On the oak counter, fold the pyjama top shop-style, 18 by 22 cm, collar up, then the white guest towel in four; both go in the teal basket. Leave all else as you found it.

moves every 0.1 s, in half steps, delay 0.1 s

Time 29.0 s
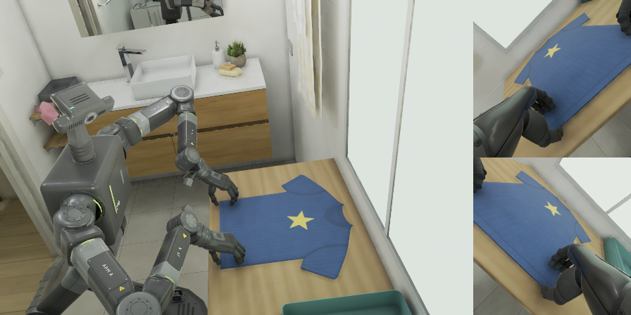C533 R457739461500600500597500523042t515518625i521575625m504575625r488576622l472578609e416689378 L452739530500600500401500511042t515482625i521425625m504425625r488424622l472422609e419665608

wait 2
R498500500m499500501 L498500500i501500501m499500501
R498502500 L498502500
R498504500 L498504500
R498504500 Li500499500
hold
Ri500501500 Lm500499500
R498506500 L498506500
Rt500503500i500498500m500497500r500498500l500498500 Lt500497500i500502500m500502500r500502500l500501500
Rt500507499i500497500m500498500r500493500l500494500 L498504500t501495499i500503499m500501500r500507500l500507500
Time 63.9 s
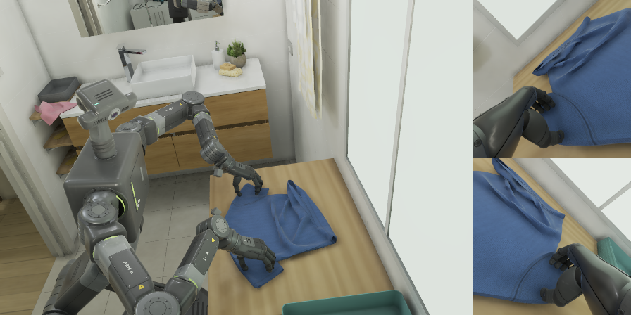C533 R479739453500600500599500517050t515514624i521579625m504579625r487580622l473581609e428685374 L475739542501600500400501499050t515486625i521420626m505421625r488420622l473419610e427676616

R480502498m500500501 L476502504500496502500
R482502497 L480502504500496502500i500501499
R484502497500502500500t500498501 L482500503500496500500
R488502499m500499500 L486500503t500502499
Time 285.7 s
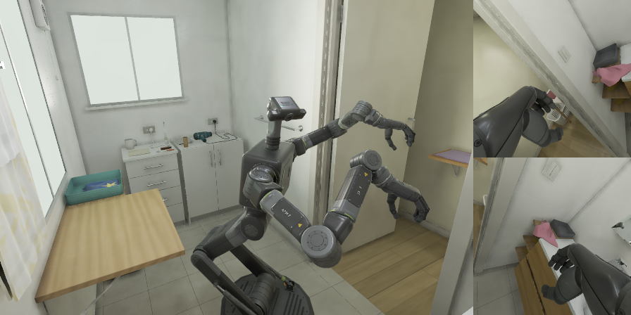C519 R632619431516598493591483462039t515520624i521574625m504574625r487574622l472576609e553622401 L673587514535593485414537536040t515481624i521426626m504426626r487426622l472423609e634586601

hold
hold
hold
hold
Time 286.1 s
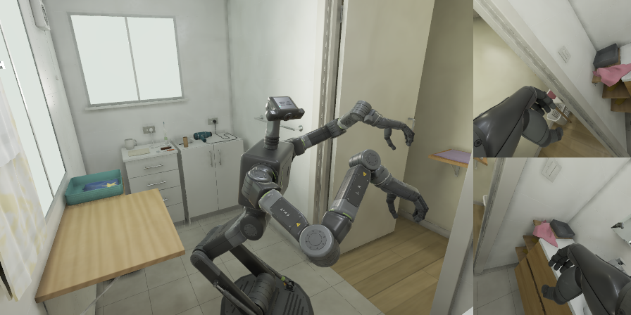C519 R631619431516598493591482462039t515520624i521574625m504574625r487574622l472576609e553622401 L673587514535593485415538536040t515481624i521426626m504426626r487426622l472423609e634586601

hold
hold
hold
hold
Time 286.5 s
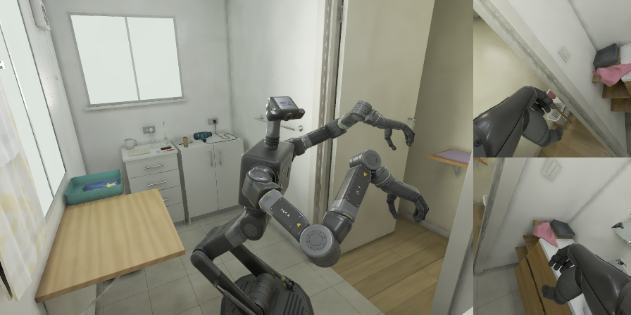C519 R631619431516598493591482462039t515520624i521574625m504574625r487574622l472576609e553622401 L673587514535593485415538536040t515481624i521426626m504426626r487426622l472423609e634586601

L515492519
L533484540501500503500
L548478560
L554474568501500503500
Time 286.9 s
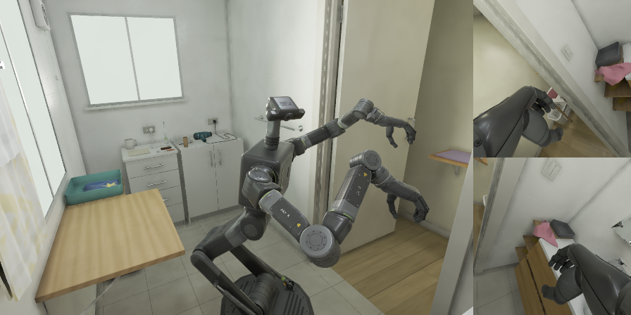C519 R632619431516598493591482462039t515520624i521574625m504574625r487574622l472576609e553622401 L678585519534593486414536536040t515481624i521426626m504426626r487426622l472423609e634586603

L560472574501500504500
L567470580503498505500
L569468581e487492521
L571468586501500503500
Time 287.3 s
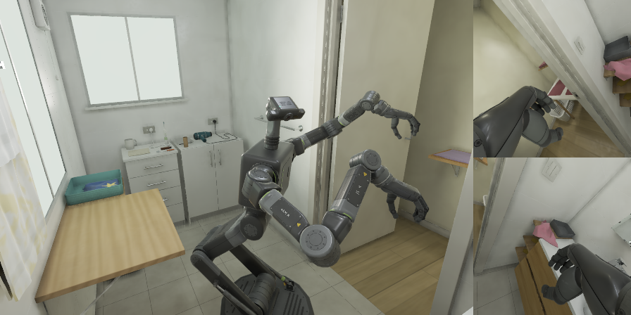C519 R632619431516598493591482462039t515520624i521574625m504574625r487574622l472576609e553622401 L691580534530594487413533536040t515481624i521426626m504426626r487426622l472423609e632588609

L569468585501500504500
L568470583503498505500
L562470575503498503500
L556472566
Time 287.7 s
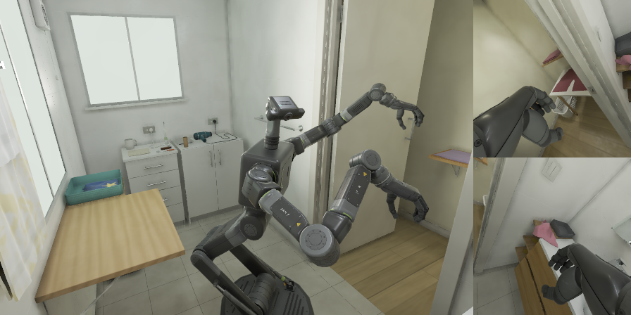C519 R632619431516598493591482462039t515520624i521574625m504574625r487574622l472576609e553622401 L706574552527596489412529536040t515481624i521426626m504426626r487426622l472423609e630585610

L549476558502500501500
L539480548502500501500
L521486528
hold
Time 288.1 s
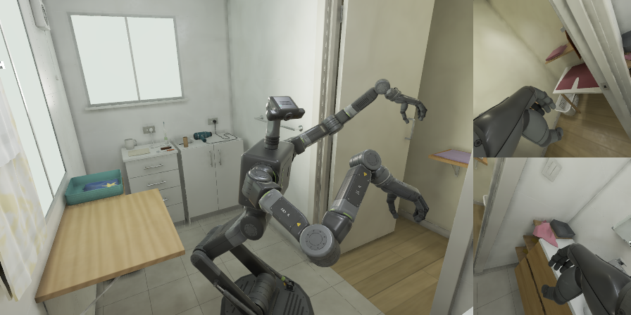C519 R632619431516598493591482462039t515520624i521574625m504574625r487574622l472576609e553622401 L716570564525596489411527537040t515481624i521426626m504426626r487426622l472423609e631581606

hold
L496498499500498500500
hold
hold
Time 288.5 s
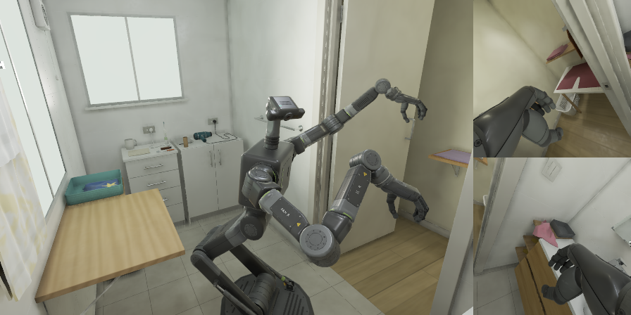C519 R632619431516598493591482462039t515520624i521574625m504574625r487574622l472576609e553622401 L717569564525596490411528536040t515481624i521426626m504426626r487426622l472423609e631581605

B503503500
B510510500
B520521500
L509504505 B530530501
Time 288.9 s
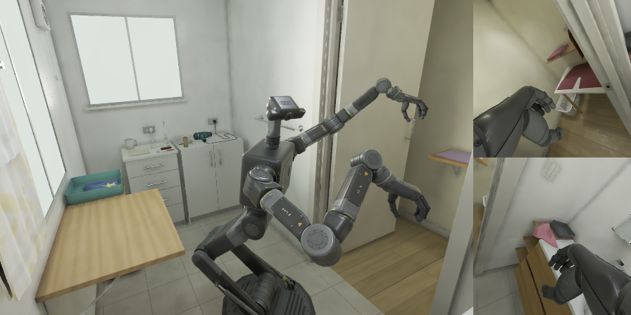C519 R634619432517598493591482462039t515520624i521574625m504574625r487574622l472576609e555622402 L719568564526596490411528536040t515481624i521426626m504426626r487426622l472423609e634581606

B537537501
B541541501
B540541501
B536536501
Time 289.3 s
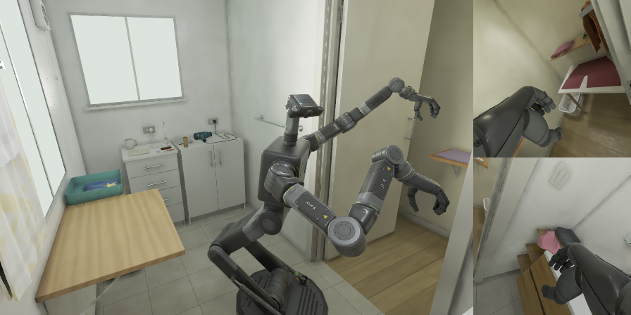C519 R657619441516598493591483462039t515520624i521574625m504574625r487574622l472576609e575622410 L742570574525596490411527536040t515481624i521426626m504426626r487426622l472423609e653581614

B529530501
B520520500
B509509500
hold
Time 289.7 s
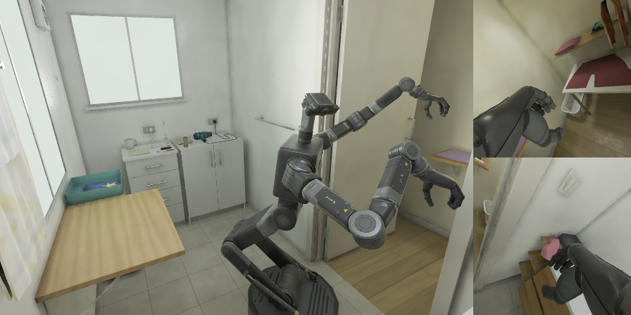C519 R673619448516598493591483462039t515520624i521574625m504574625r487574622l472576609e592622416 L757570581525596489411527536040t515481624i521426626m504426626r487426622l472423609e670581621

hold
hold
hold
hold
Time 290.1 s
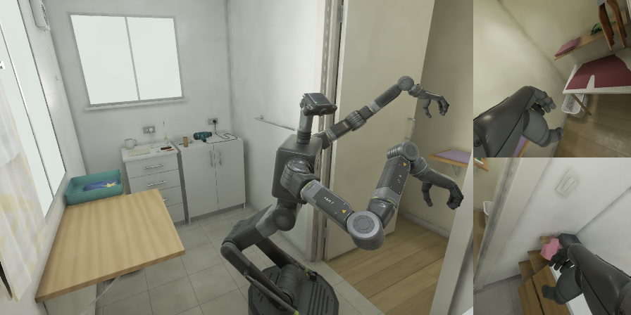C519 R671619447516598493591482462039t515520624i521574625m504574625r487574622l472576609e593622416 L755569580526596490411528536040t515481624i521426626m504426626r487426622l472423609e671581621

hold
hold
hold
hold
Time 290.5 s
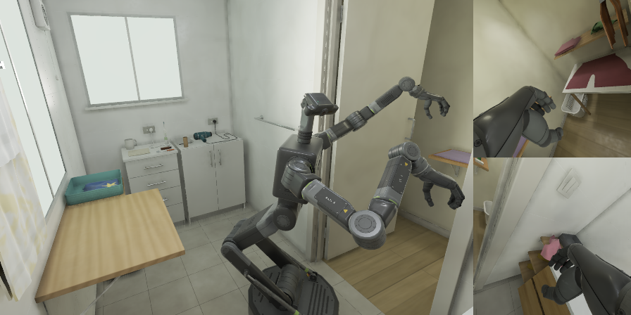C519 R672619447516598493591482462039t515520624i521574625m504574625r487574622l472576609e593622417 L756569580525596490411527536040t515481624i521426626m504426626r487426622l472423609e671581621

hold
L501486492497506495500
L502474486495514488500
L504462480493520483500
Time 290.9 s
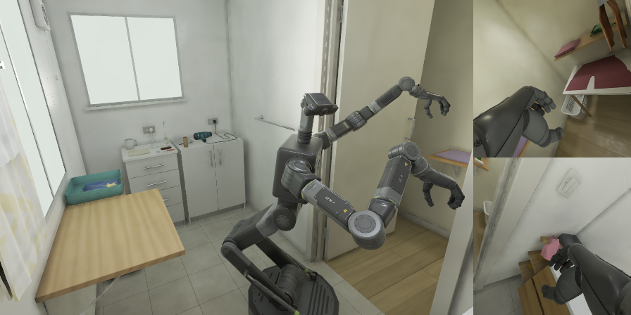C519 R672619447516598493591482462039t515520624i521574625m504574625r487574622l472576609e593622417 L757568579527595488412530538040t515481624i521426626m504426626r487426622l472423609e671581621

L505458478491522482500
L505454477489524482500
L506452475488526479500
L508454475486526479500
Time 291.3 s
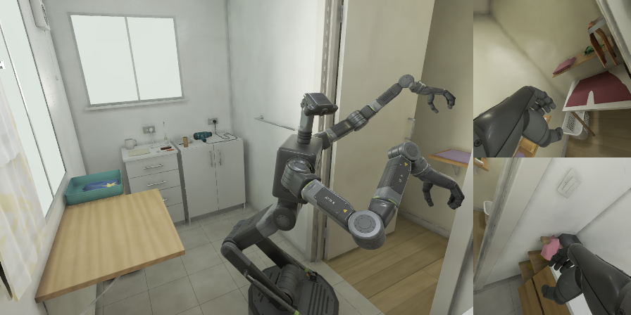C519 R672619447516598493591482462039t515520624i521574625m504574625r487574622l472576609e593622417 L759559574536590476424543549040t515481624i521426626m504426626r487426622l472423609e671580619

L508458475487524481500
L507462479488520486500
L505468483489516488500
L501480490494510494500
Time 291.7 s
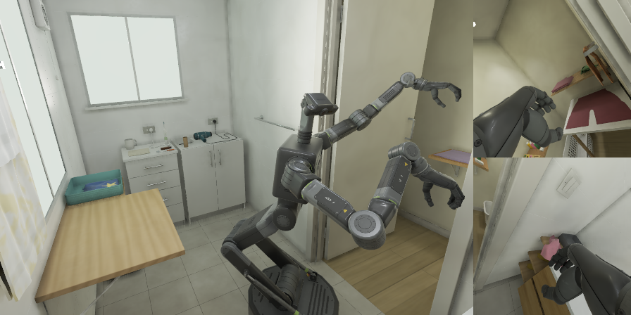C519 R672619447516598493591482462039t515520624i521574625m504574625r487574622l472576609e593622417 L761551569542583462439556556040t515481624i521426626m504426626r487426622l472423609e672578614

hold
L496496501
hold
hold
L482512490502496501500
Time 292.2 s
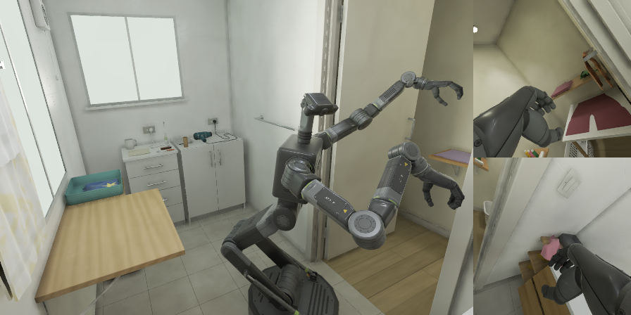C519 R672619447516598493591482462039t515520624i521574625m504574625r487574622l472576609e593622417 L762550568542581459442558556040t515481624i521426626m504426626r487426622l472423609e673576612

L465530478503492503500
L450546472504490506500
L443552467504490506500e490542558
L436558463506488506500e485536554
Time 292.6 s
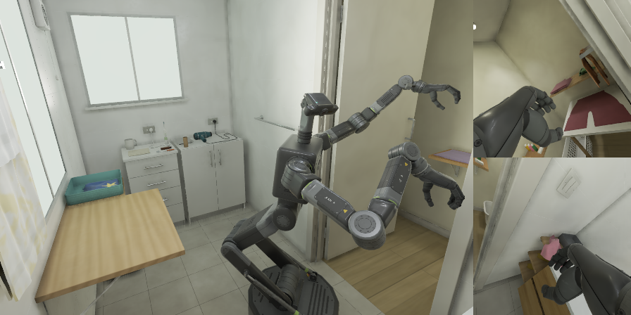C519 R672619447516598493591483462039t515520624i521574625m504574625r487574622l472576609e593622417 L756555565542583463438556555040t515481624i521426626m504426626r487426622l472423609e673584619

L431562459508486509500
L429568454507486511500
L427568452505486510500
L425572453505484510500
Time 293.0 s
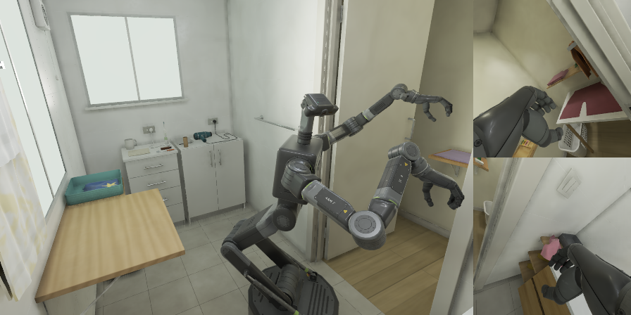C519 R672619447516598493591483462039t515520624i521574625m504574625r487574622l472576609e594622417 L743569557541587471430550551040t515481624i521426626m504426626r487426622l472423609e670591629

L424568455507484511500
L428566456507486511500
L432564457505486512500
L437562461505486510500
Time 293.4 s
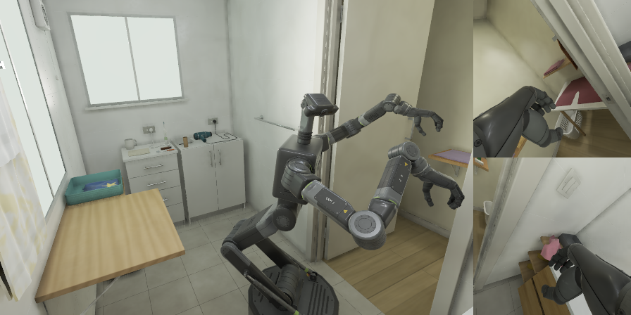C519 R672619447516598493591482462039t515520624i521574625m504574625r487574622l472576609e594622417 L728584548538590480421543544040t515481624i521426626m504426626r487426622l472423609e669595632

L442554465503488509500
L449546469504490508500e510500482
L458538474504492508500e510498482
L473522485e506496489
